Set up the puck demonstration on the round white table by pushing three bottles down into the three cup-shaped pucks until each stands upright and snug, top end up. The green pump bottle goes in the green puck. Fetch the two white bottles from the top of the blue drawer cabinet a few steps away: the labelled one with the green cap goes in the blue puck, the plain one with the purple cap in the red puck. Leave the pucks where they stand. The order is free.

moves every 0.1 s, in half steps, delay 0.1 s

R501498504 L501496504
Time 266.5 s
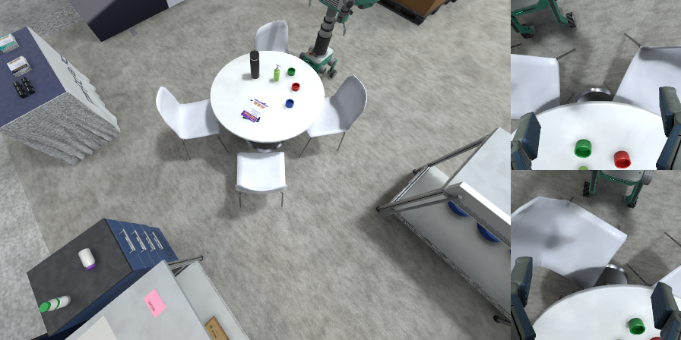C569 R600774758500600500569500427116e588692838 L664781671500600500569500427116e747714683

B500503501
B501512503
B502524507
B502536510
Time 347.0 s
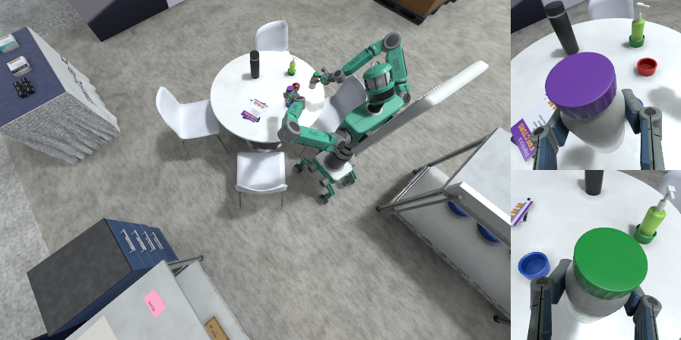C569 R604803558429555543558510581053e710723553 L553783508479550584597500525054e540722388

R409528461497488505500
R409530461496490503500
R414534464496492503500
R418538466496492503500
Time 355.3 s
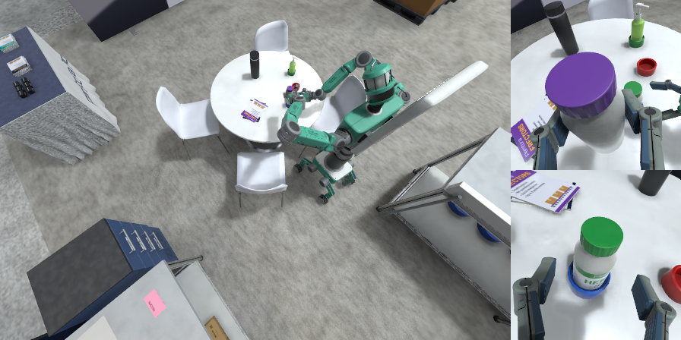C569 R577825536424555536543500590084e676742542 L553783508479550584597500525054e540722388

R594428506500500500484 L510498515
R595428510 L521500543
R590430523500498500489 L531504572
R586434538500492500500 L540506591
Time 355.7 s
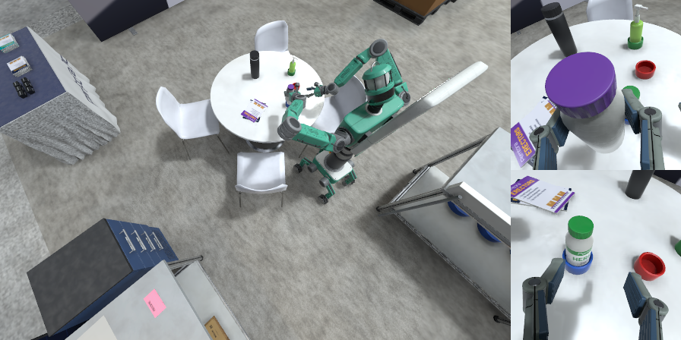C569 R596810537424554535542500591064e693727547 L555783514479550584597500525054e541721394

R568444561500484502486 L545508597
R542460583501472504500 L547506596
R515478599501464506486 L543508597
R495490606501462506500 L541510599
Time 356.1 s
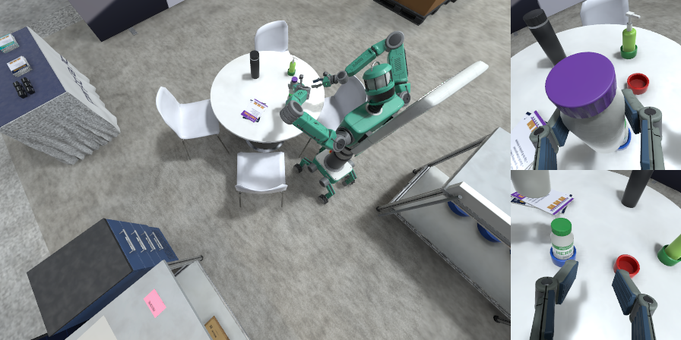C569 R607800550418553524528501596039e716721554 L564785534478550584597500525054e544719417

R485498605501460506487 L541518597502500498500
R483500602501460508500 L538526591502498498500
R484502599501462508491 L533538588503496495500
R486502597501464506500 L529548587503496493500
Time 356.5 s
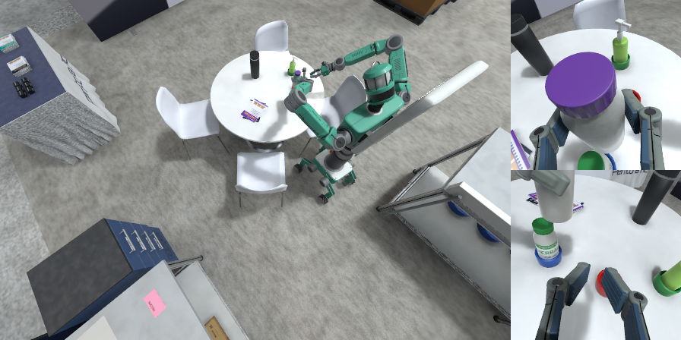C569 R604800573413549500500501600013e726733562 L572791555478551583597499526054e551722439

R488500585501468506493e477576522 L522556580505496491500e527562585
R488498567501474506500e468568515 L519564574505496491500
R492498544501482504500e467552509 L516570570505496491500
R494496517e478528503 L514574565505496491500
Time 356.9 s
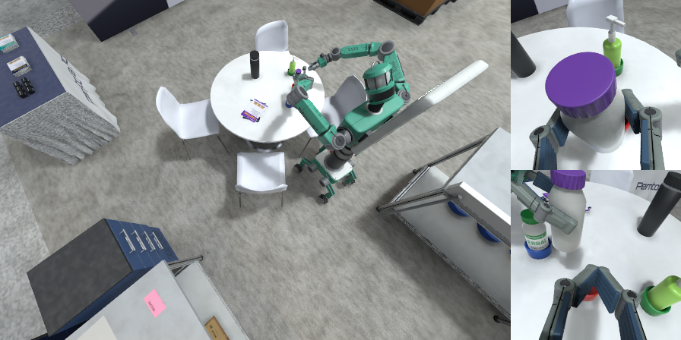C569 R601801590413545481479500598000e723748567 L577804572479550584596492529054e557734456

Re490508499 L510572555503496493500
L509566545
L505556536
L502546526
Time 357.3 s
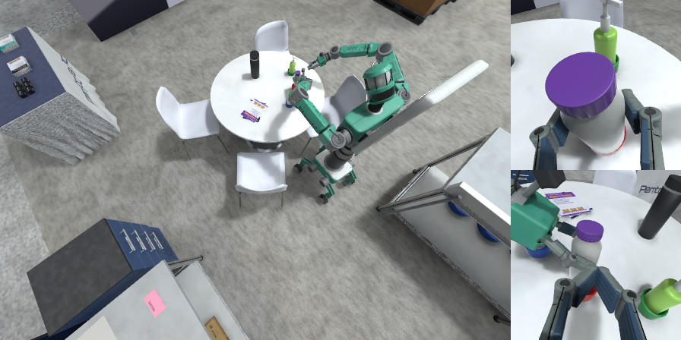C569 R601801591413545479477500597000e721750567 L580820584479550584595488530054e563749468

L498528514
L499510504
hold
hold
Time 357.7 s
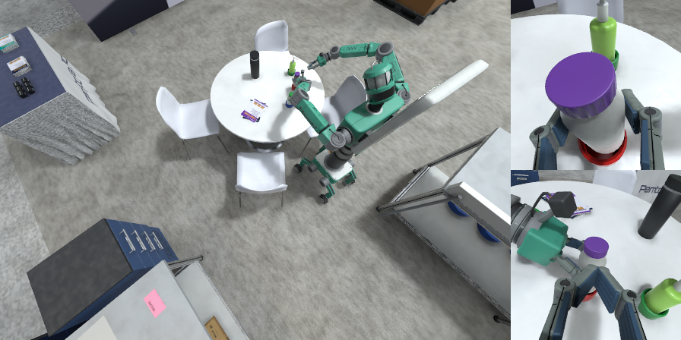C569 R601801591413545479477500597000e721750567 L580825588479550584595488530054e566756472

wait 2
R497496494 L497496494
L495496495
R497496494
hold
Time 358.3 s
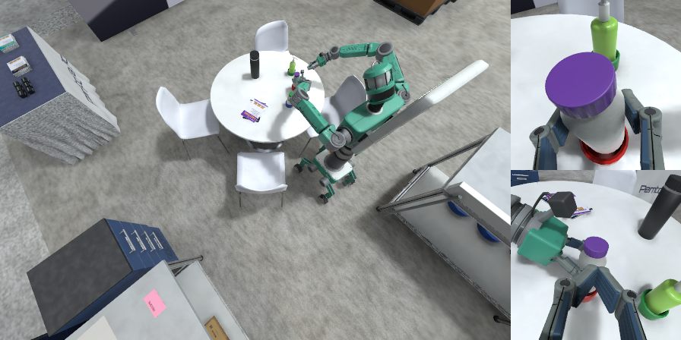C569 R601801591413545479477500597000e721750567 L579825588479550584595488530054e565756472

hold
L501498496
L503500493502500500500
L503504493
L501504494
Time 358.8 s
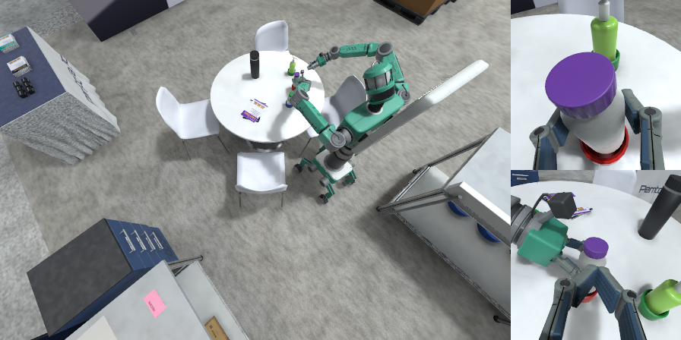C569 R600801591413545479477500597000e721750567 L580826587479550584595488530054e565757472

L499502496
L497498496
L495498495
L495500495
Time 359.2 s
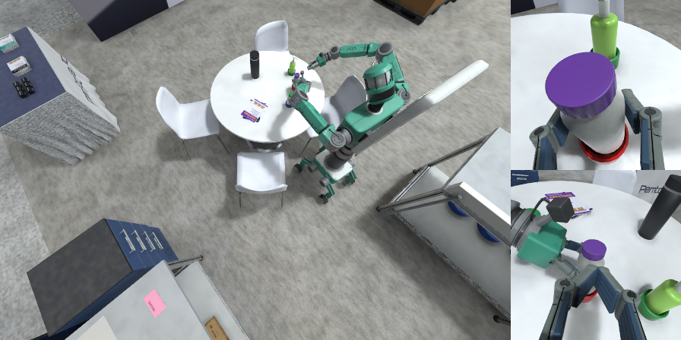C569 R600801591413545479477500597000e721750567 L580827587479549584595488530054e565758472

L497502494
L497504496
L497508496
L497510496498500502500
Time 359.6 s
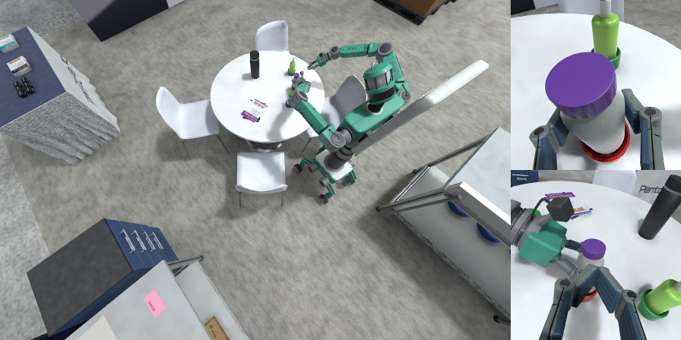C569 R601801591413545479477500597000e721750567 L579827587479549585595488530054e564759471

L499514496499500504500
L501518496501500508500
L505520495505500509500
L505524493503500508500
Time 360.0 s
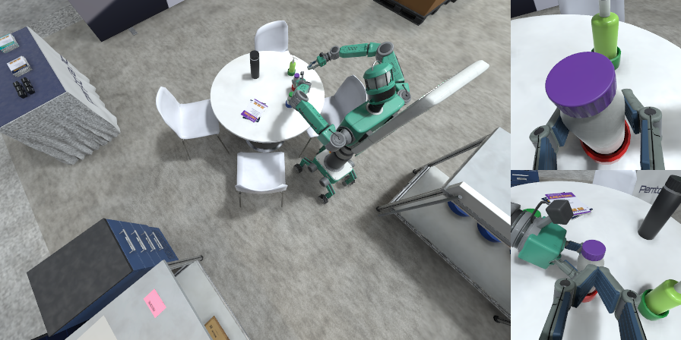C569 R601801591413545479477500597000e721750567 L579828587478547585595490530054e564760472

L505528495
L504530497492500501500
L502532500488500500500
hold
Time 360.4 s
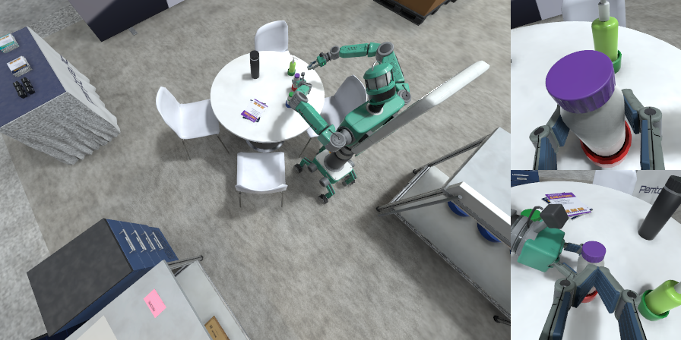C569 R601801590413545479477500597000e721750567 L580828587476544586595492530054e564761472

hold
L502532498494500499500
hold
hold
R469510494500494500500
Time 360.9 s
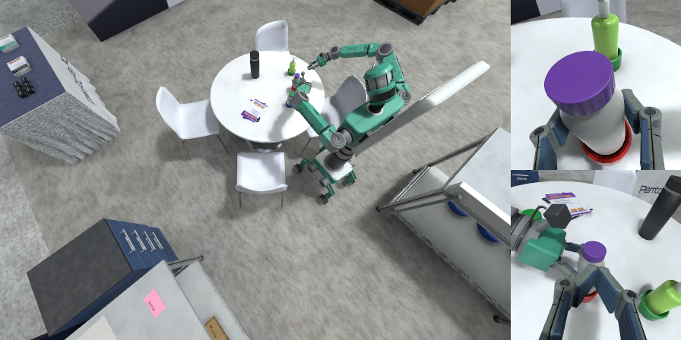C569 R601801590413545479477500597000e721750567 L580828587476546585595492531053e565760472

R439518487500486500500
R424524481498484498500
R429522484500486500500
R443524486500492500500
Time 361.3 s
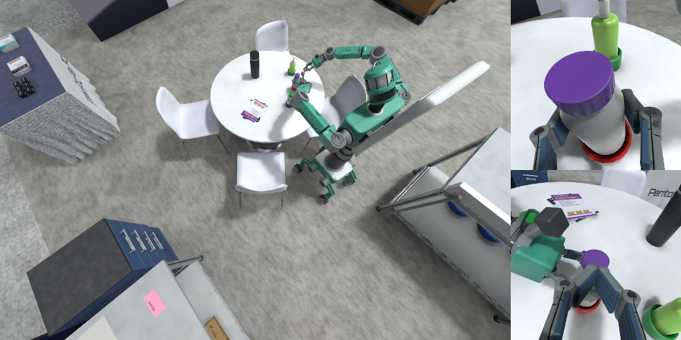C569 R591804588415545472469500595000e709755565 L580828587476547585595492531053e565760473

R460524490500496500500
R481520495
R494518499
R500518502
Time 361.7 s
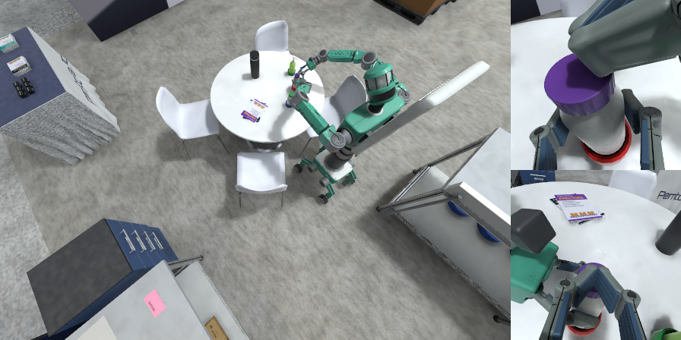C569 R582809586417545468465500594000e698762561 L580828587476547585595492531053e566760473

R500522502 L504534497
R498532502
R498540502
R500540500 L504534497
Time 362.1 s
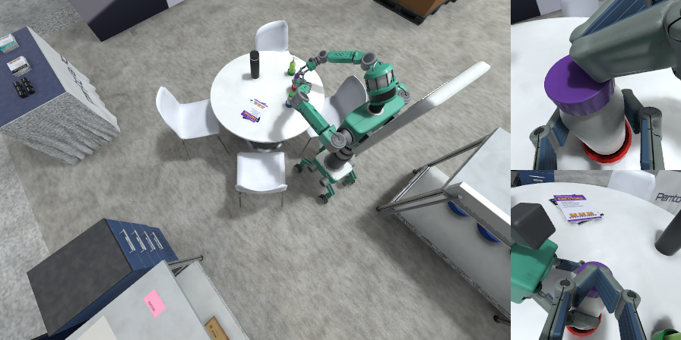C569 R582810586416544469465500594000e698763562 L580828587476547585595492531053e566761473

R500540500 L504534497
hold
hold
R502544502 L504536497494502501500
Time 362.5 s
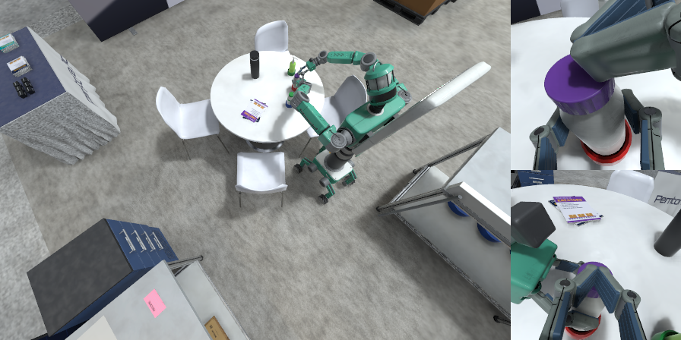C569 R582810586415543469465499594000e697764561 L580828587476546585595492531053e566761473

R504548501 L504540497
R504546501 L502536498494502503500
R506546501 L499538496
R507548503 L499538496492500503500
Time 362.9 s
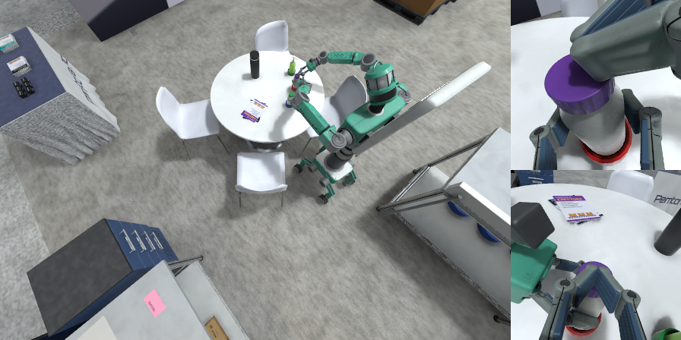C569 R583811586415542469465499594000e698765562 L580829587476546585595494531053e566762473

R507548503
hold
L495518493
hold
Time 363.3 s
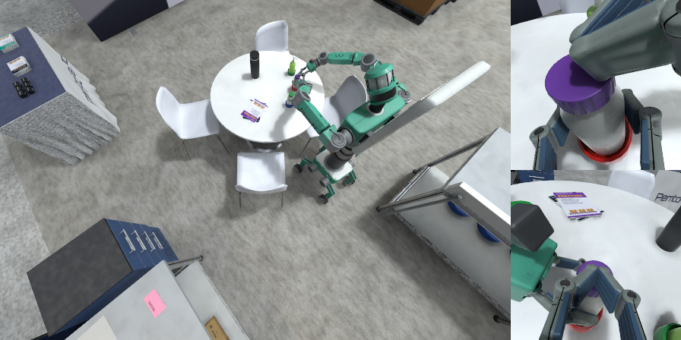C569 R584814587415543469465500594000e699766562 L581832587474547584595498531054e568762474

hold
R502534498 L497524494497500496500
R502542498 L499530496496500499500
R504550499 L501538496494500499500
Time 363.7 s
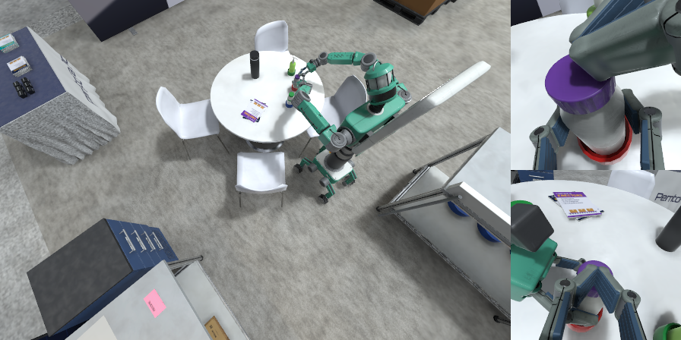C569 R584814587415543469465499594000e699766562 L581832587474547584595498531054e568762474

R502554500 L502542498494500499500
R500542498 L501528496
R500542498 L501530496
hold
